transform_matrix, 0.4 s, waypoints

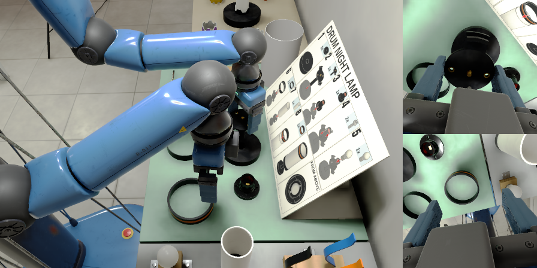R 461 12 1015, 0 0 -100, 0 -100 0, 94. L 512 243 914, 0 0 -100, 66 -76 0, 71. Base. Camera 509 -318 1554, -12 61 -78, 99 13 -5
right matrix: 1.000 0.000 0.000 0.461 0.000 -1.000 -0.001 0.012 0.000 0.001 -1.000 1.015; gripper: 0.094
left matrix: 0.755 0.655 0.001 0.512 0.655 -0.755 0.005 0.243 0.004 -0.003 -1.000 0.914; gripper: 0.071
base: 0.000 0.000 0.000

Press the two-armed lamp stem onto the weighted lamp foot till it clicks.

right matrix: 1.000 0.000 0.000 0.461 0.000 -1.000 0.000 0.012 0.000 0.000 -1.000 1.015
left matrix: 0.794 0.608 0.005 0.514 0.608 -0.794 -0.003 0.227 0.002 0.005 -1.000 0.910; gripper: 0.062
